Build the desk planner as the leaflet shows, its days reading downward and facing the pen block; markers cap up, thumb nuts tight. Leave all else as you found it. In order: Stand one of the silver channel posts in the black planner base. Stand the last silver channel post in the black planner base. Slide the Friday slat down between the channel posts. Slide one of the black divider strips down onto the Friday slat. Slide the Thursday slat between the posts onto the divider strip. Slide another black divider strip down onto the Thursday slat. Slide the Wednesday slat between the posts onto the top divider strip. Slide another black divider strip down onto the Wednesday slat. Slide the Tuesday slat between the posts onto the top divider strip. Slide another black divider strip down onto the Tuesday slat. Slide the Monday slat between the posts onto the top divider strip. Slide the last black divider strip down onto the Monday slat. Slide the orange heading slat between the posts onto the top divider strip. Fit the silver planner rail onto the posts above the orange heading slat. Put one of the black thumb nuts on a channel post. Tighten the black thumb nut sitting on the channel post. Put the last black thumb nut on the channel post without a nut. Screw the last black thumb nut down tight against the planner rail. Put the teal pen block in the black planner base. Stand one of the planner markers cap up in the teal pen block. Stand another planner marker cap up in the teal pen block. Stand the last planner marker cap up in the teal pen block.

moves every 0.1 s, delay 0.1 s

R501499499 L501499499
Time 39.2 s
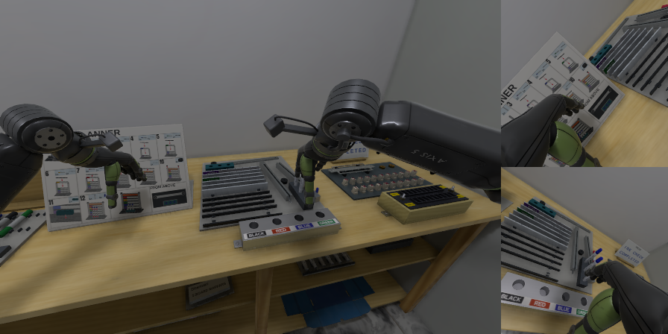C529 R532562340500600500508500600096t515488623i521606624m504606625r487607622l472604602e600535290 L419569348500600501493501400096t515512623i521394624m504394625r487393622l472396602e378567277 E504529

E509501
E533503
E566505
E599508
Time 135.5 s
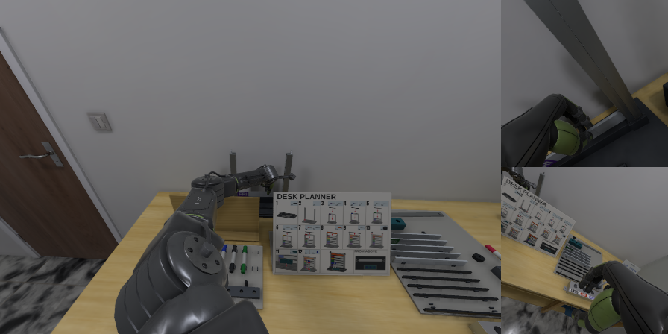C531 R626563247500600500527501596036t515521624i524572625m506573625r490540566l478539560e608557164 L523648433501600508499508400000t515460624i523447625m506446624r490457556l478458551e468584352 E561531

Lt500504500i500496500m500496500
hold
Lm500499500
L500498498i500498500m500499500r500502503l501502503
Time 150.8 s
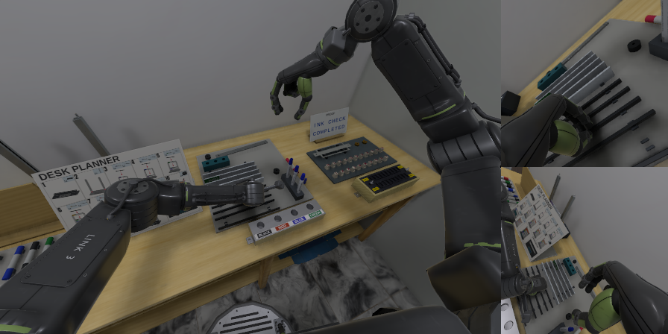C546 R524558355500600500419500558036t515521624i524572625m506573625r490540566l478539560e596552310 L496656353501600499535499407000t515458622i524446626m506446625r490460560l479460554e439579300 E491546

R495514504500503500500t500509500i500491500m500491500 L499486498
R492524507500505500500t501514496i499493498m500493497r500500499l501500499 L499477498
R489533511500507500500t500502500i500497500m500497500r499500500l501500500 L497469499i493529483r499499499l500499498
R487542515500509500500t501511496i499493498m500493497r500500499l500500499 L488461499501498501500
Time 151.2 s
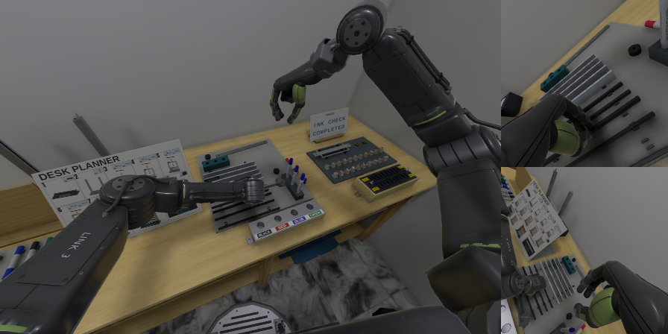C546 R523564358500600499421500562013t515533624i524561625m506562625r490540566l479539559e596555310 L496651353501600499535499406000t515458622i523446626m506446625r490459557l479459552e438576300 E491546

R485548518501511500500t503526488i498485495m499486494r500500497l500500498 L476458496502497502500e477474503
R484551518501511500500t500502500i500498500m500499500r501500500l500500501 L463459494503496502500r500499499e468472500
R484552517500511500500t501508497i499495498m500496499r500500499l500500499 L454462492503495503500e461475495
R485552518500511500500t499487505i501505502m501507504r500500502l500500502 L450464492503494503500e459477491
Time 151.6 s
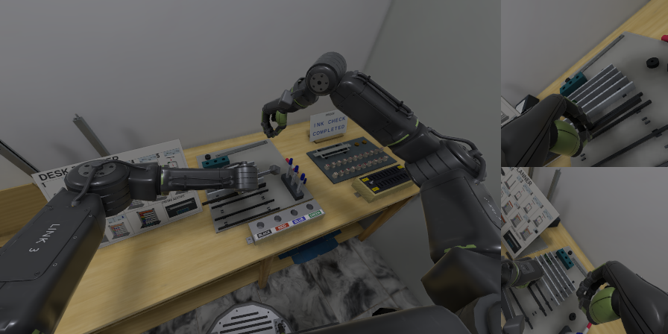C546 R517585365500600500431500573000t516546619i523555624m505553621r490540564l479539558e593564311 L487634352499600502539503408000t515459623i524446626m506446625r490458557l478458551e427566301 E491546

R485551518501511500500t499489504l500500501 L450464492503494503500e460477488
R485551518501511500500 L450464491503494504500e461478485
R485552518501511500500 L450464491503494504500e462478482
R485551519501511500500 L450464492503495503500e463479479
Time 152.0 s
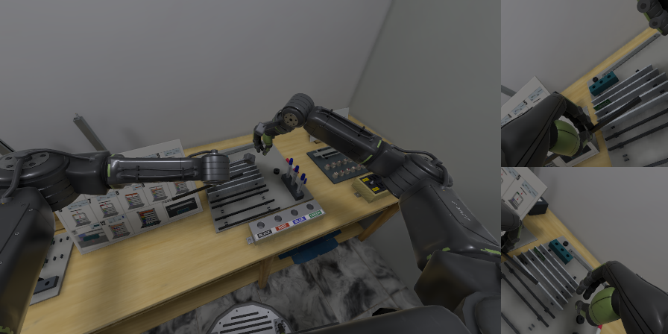C546 R511608374500600499444501583009t515535624i524559625m506559625r490540566l478539560e586574312 L465619349494600507547509412000t515459623i524446626m506446625r490458556l478458551e410556296 E491546

R486550518501511500500 L450464492503495503500e465478476
R487545516501510500500 L450464492504494504500
R489539513500508500500 L451465491503494504500
R492525510501506500500 L451463491503494504500
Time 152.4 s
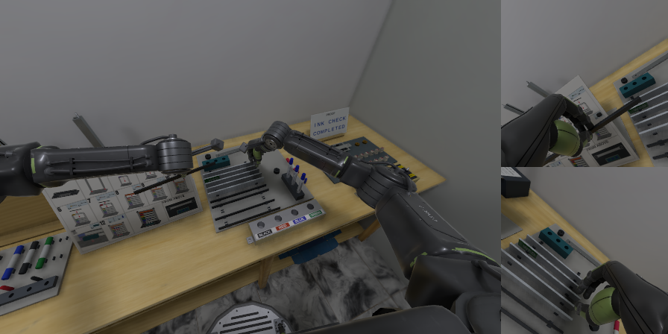C546 R505630381500600499458501591011t515534624i524560626m506560625r490540566l478539560e576583313 L444603346488599512553516417000t515459623i524446626m506446625r490458556l478458551e394546285 E491546

R495518506501504500500e486504500 L450467491503494504500e473486468
R498508503 L449469491504494504500e473489466
R501502500501501500500 L448472491504494504500e476492465
L446477491504494504500e478497464
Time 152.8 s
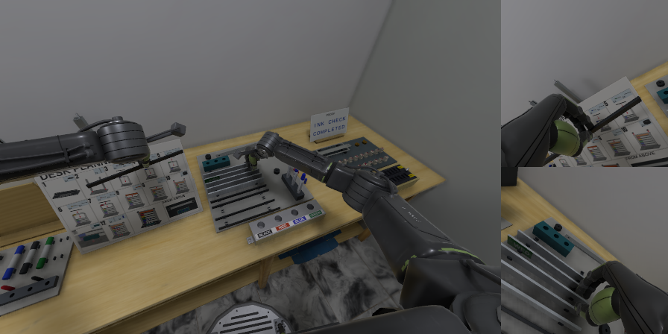C546 R502639385500600500463500593011t515534624i524560626m506560625r490540566l478539560e570586313 L421589342482597516559524423000t515459623i524446626m506446625r490458556l478458551e382541271 E491546

L444480491504493504500e479502463
L443483491504493504500e482504464
L443488491504493504500e485508466
L442493490505493504500e488509467
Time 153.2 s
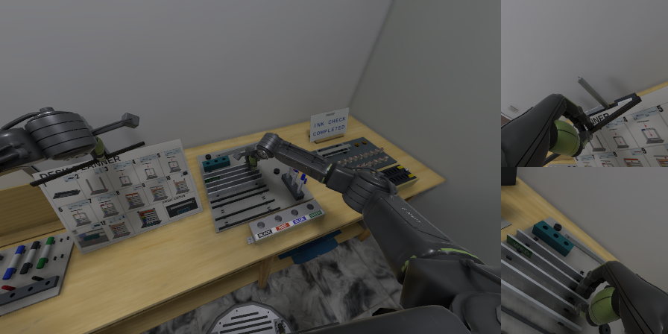C546 R503639385500600500464500593011t515534624i524560626m506560625r490540566l478539560e570587313 L396580339475595519565531431000t515459623i524446626m506446625r490458556l478458551e373541255 E491546

L442496490505493504500e490508468
L441497490505493505500t507456469r500499500
L442498490504493505500
L442499490504493504500
